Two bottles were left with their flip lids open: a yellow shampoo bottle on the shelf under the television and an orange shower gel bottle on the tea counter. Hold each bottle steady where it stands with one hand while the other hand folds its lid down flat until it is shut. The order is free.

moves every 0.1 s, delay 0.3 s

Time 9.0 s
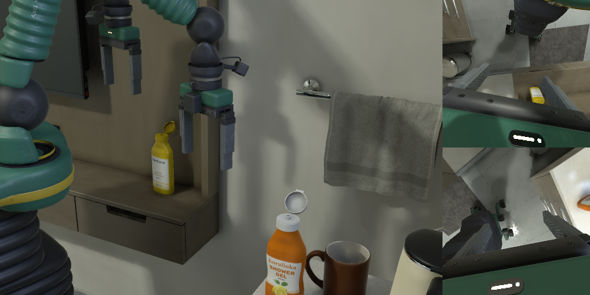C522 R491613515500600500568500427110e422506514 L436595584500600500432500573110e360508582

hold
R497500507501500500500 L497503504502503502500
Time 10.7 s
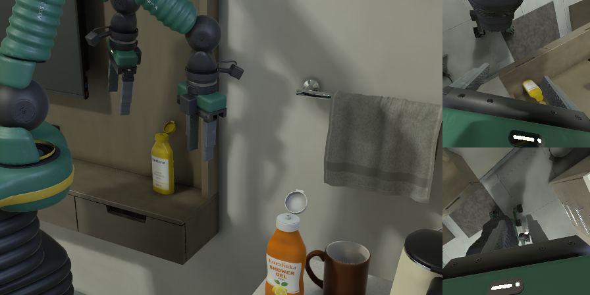C522 R486618536495599516565515425035e424507517 L431607595482596522463473589110e370513588

R492506533508501502500 L493517516508515509500
R492506532508502502500 L493517516508515509500e515512503
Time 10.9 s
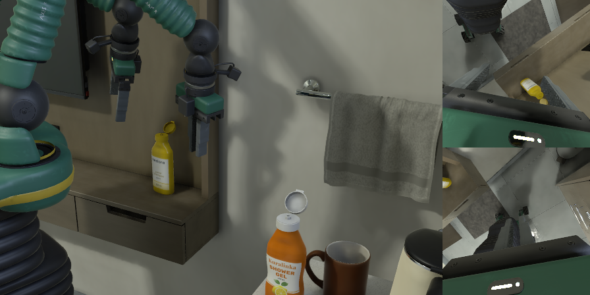C522 R484620543495598521564519425006e425508518 L429612598479593529476466591110e373515589

R492505532508502502500 L493518515509515509500e516513505
R492505532507502501500 L494518516509515509500e516513503
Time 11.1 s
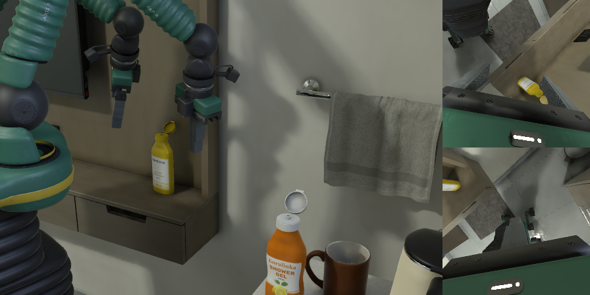C522 R483621548493597525563523426000e426508519 L428615601477590536486460591110e376517590

R492506532507502501500 L495518515508515509500e515514503
R492506533508502501500 L495518515508516509500e515514502
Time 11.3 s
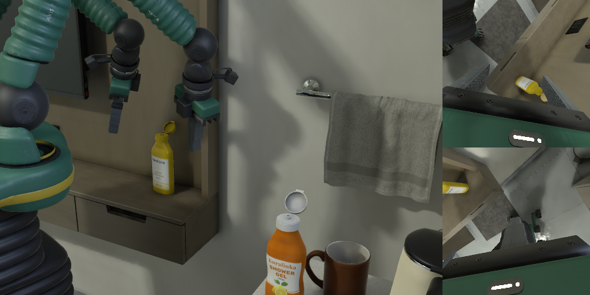C522 R481624557492595531561529427000e428509520 L427620605474585546502453588110e379519590

R492505533508501502500 L495517515508516508500e515515503
R492506532508501502500 L496517515508515508500e516516504
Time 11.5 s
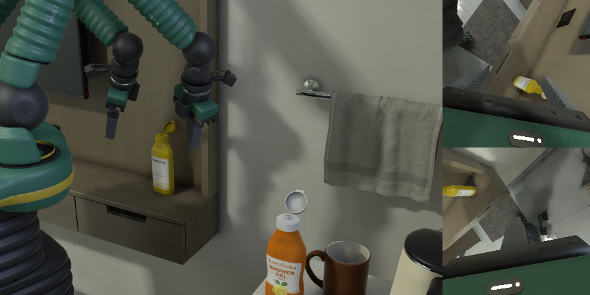C522 R480625564491593536560534427000e429510522 L425624609474580554515448584110e383522591

R492506532508502502500 L496518515508515509500e517519504
R493506532507502501500 L497518515509515509500e517520502
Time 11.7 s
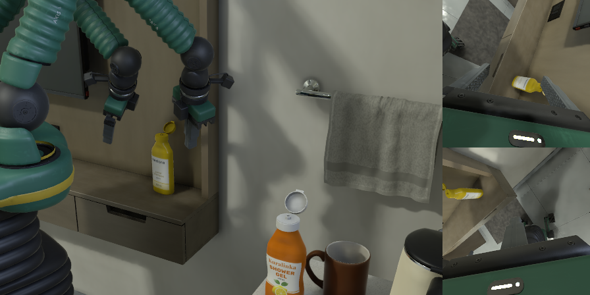C522 R478627571491591541558538429000e431511523 L425628612475575561528445579110e386525592

R493506532507502501500 L497518514509515509500e516521502
R493505532508502501500 L498518514508515509500e515522504
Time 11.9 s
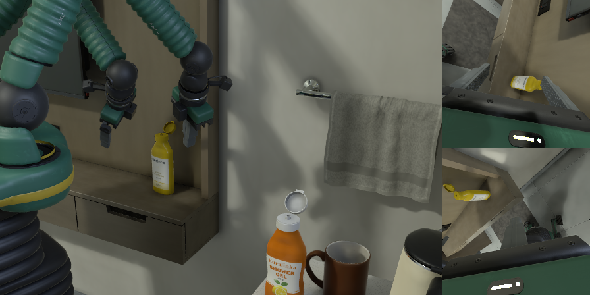C522 R477628578489588546557543430000e433512525 L424632615478570568540443572110e389528593

R492505532508502502500 L498518514508516509500e514522503
R493506532508502502500 L499518514508516509500e514523503
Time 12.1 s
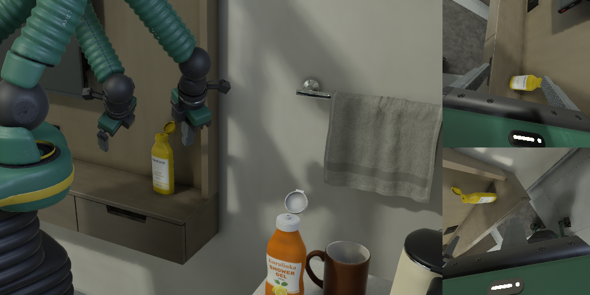C522 R476630585489586550556548432000e435514526 L424636618481564575552442563110e393532593

R493506532508501502500 L499518514508515509500e514523501
R493506532508501501500 L500518514508515509500e513525502
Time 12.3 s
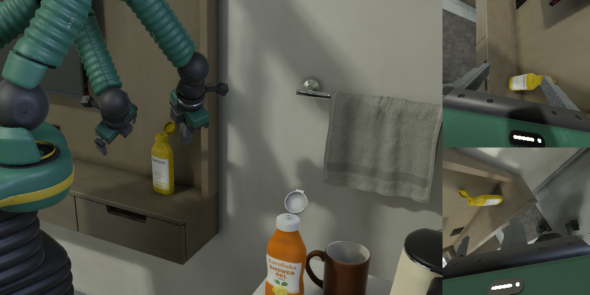C522 R474632592489583555554552434000e437516528 L424640621486558580563443553110e396537594

R493507532507502501500 L501518513508516509500e512527505
R493507531507502501500 L501517514508516509500e511527504
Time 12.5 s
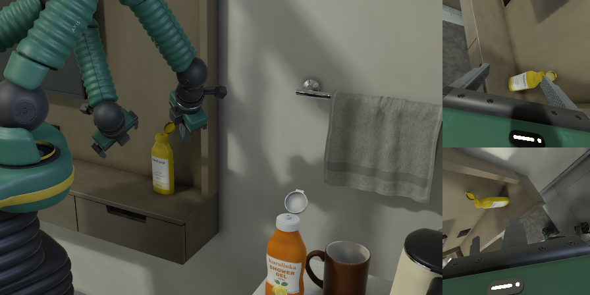C522 R473633598488579560552556436000e440518529 L424644624492552585572445541110e399542595

R493506532508502502500 L502517514508515508500e510527504
R493506531508502502500 L502518513508515508500e509529505
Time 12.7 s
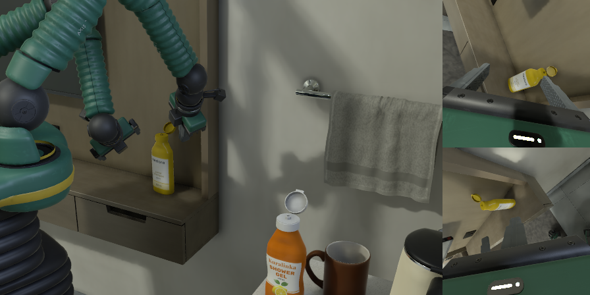C522 R472635605487576564551560439000e443521531 L424649627498547588580448530110e402547595

R494507531508502501500 L503518513508515509500e507529507
R493507531508502501500 L504518514508516509500e505527509
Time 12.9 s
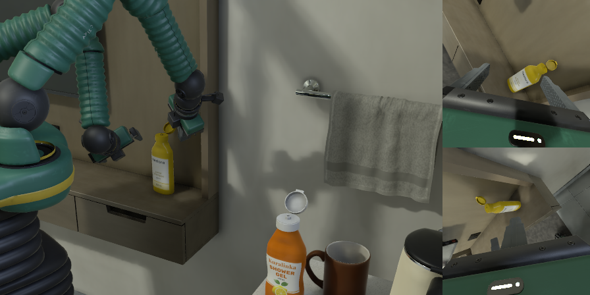C522 R470637612487572568549564441000e446524533 L424652630505541591586452517110e404553596

R493507532507502501500 L505517515508516509500e504527506
R494507532507502502500 L506516515508515509500e503526506
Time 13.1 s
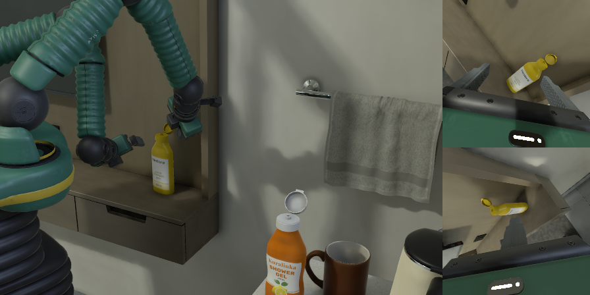C522 R469639619487568572547568444000e450527535 L425657633512536592590457505110e406559597

R494508531508501502500 L507516514508515509500e503523502
R494508531508501501500 L508515515508516509500e501522506
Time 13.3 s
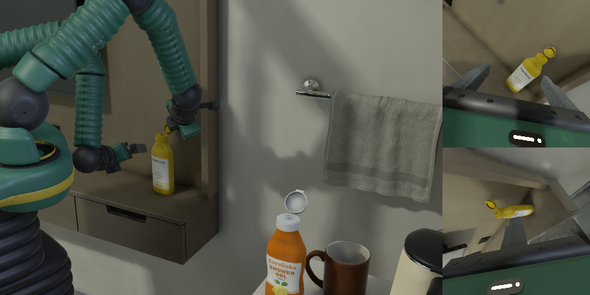C522 R468641625487564576546572447000e452531537 L426661636521532592593464492110e407565599

R494508531508502501500 L509514515508516509500e500521506
R494508531507502501500 L510512516508515509500e500517504
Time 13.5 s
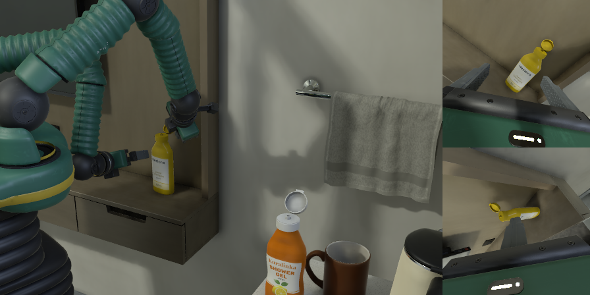C522 R467642631487561578545574449000e455536540 L427664639527529592594470482110e408570600

R495508528507502501500 L510510516507514508500e499514506
R496507523506502501500 L510507513506512507500e499511505
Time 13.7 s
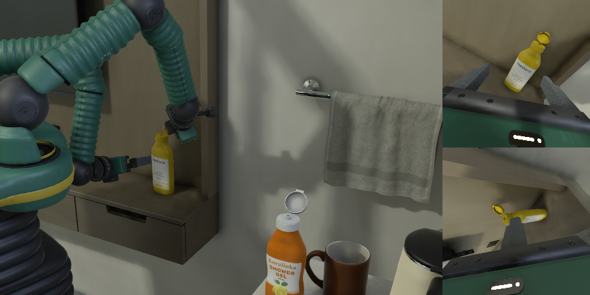C522 R466644637486557581543577453000e457541543 L429667642535526590593477470110e408575600

R496505517505501501500 L507504510505509505500
R497503511 L505501506503506504500
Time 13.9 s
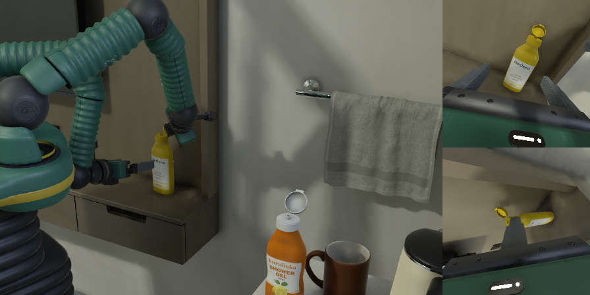C522 R464647645487551585541581458000e458546546 L432671646545523586589488456110e408579601

R498501505502501500500 L502499503502504502500
R499499502
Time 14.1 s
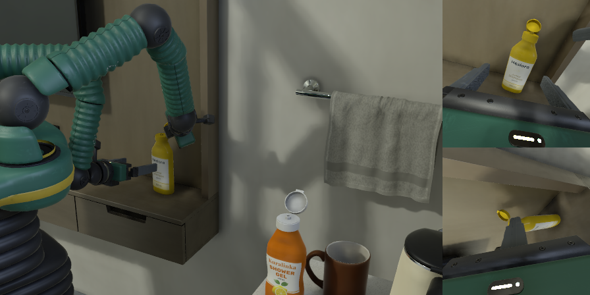C522 R464648650488548587540583460000e459551549 L434673648551521584586493449110e408582602

L499499500500500500500
hold
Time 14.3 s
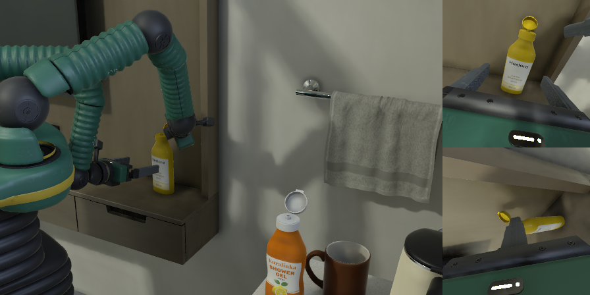C522 R463650653487545588539584462000e459554550 L436674650555521581583498444110e408582602

hold
hold
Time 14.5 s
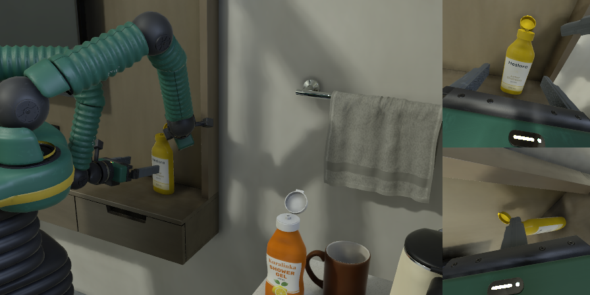C522 R463650654488544589539584463000e459555551 L436674651557520580582500442110e408583602

L499498500
R498497499 L498497500
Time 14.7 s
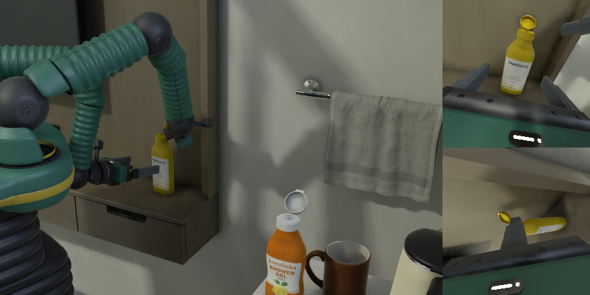C522 R463650654488544589539584463000e459555551 L436674651556521580582500442110e408582602

hold
hold
L499498499
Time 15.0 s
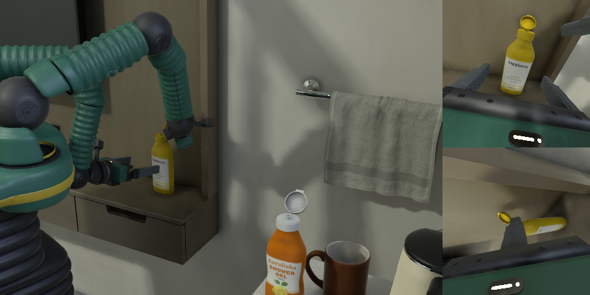C522 R463650654488544589539584463000e459555551 L436674651556521580582500442110e408582602

hold
L500499500
R499500502 L502504503
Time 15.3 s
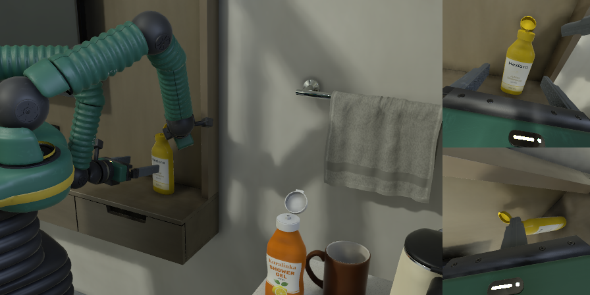C522 R463650654488544589539584463000e459554551 L436674651556521580582500442110e408582602

R499501505 L506510508
R499504509 L511516513
R499505513 L515520518
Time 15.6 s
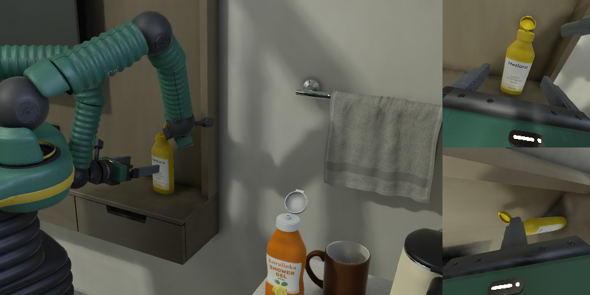C522 R463650654488544589539584463000e459554551 L436674651556521580582500442110e408582602

R499505514 L517520520
R498505513 L517518522
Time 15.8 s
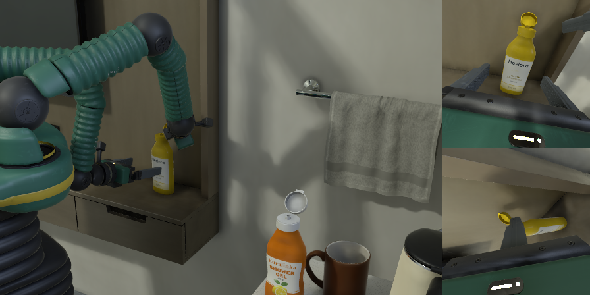C522 R463650655488544589539584463000e459555551 L438677653556520580582500443110e408584602

R498505513 L518515523499501500500e494516511
R498505513 L518513523e493515512
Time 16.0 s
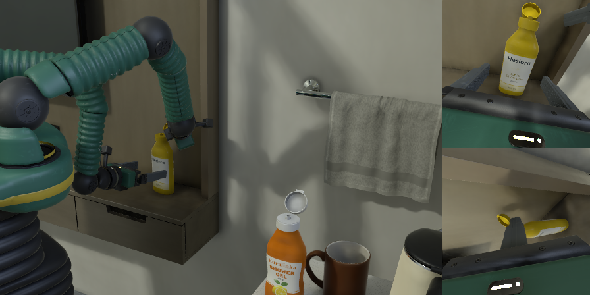C522 R463652658488544589539584463000e459557553 L442681657556520580582500443110e407588603

R497505513 L516509522
R497506513 L513506518500500500490
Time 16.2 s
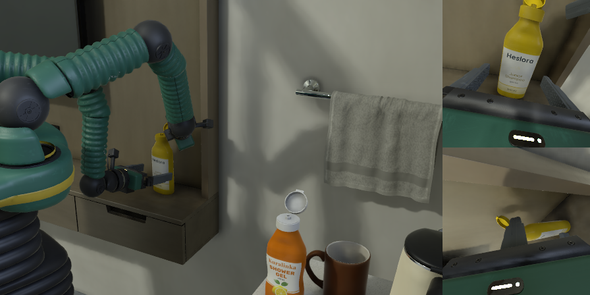C522 R463653661488544589539584463000e458560555 L445684661556520580582500443110e407592605

R497505513 L509503512
R497504513 L505501507500501500484
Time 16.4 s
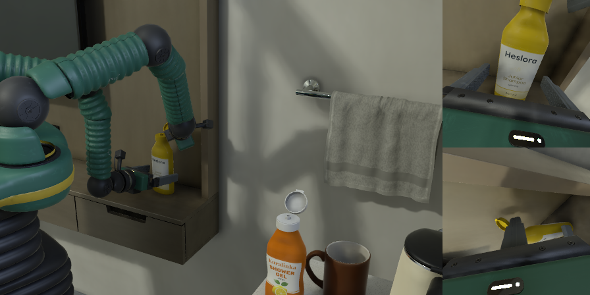C522 R463655664488544589539584463000e458562556 L450688667557520580582500442110e405596607

R497503511 L502500503
R497503508 L500499501499500500486
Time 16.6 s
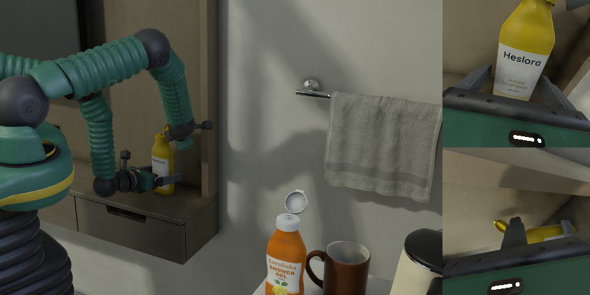C522 R462657667488544589539584463000e457565558 L452690671556520580582500442100e404598608

R498501505
R499500503
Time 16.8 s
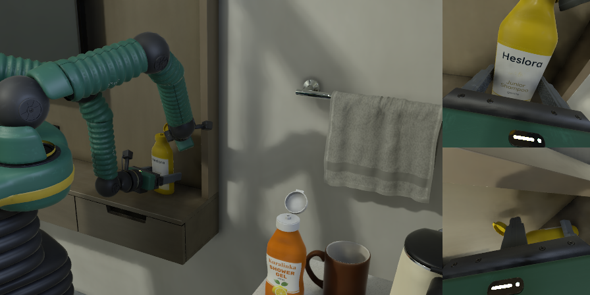C522 R462658670488544589539584463000e456567560 L453690672557520580581500442087e404599609

R499499501
L499497499500500500495
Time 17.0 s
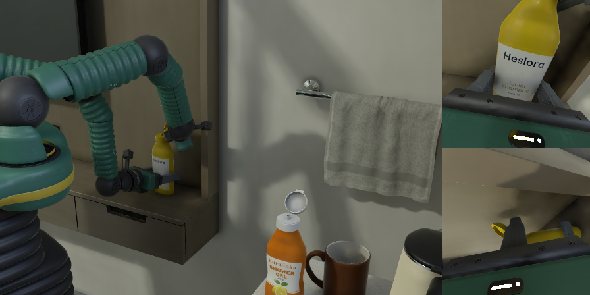C522 R462659672488544589539584463000e456569561 L453690673557521580581500442077e404599609

hold
hold
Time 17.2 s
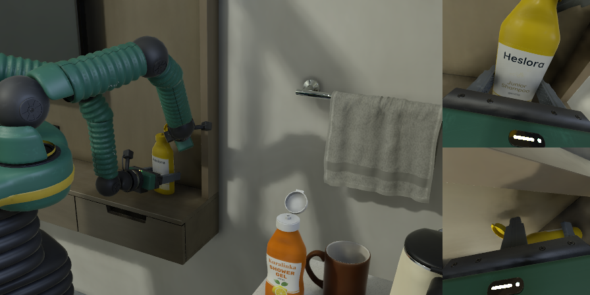C522 R462659673488544589539584463000e455570561 L453690673557521580581500442077e404599609

hold
hold
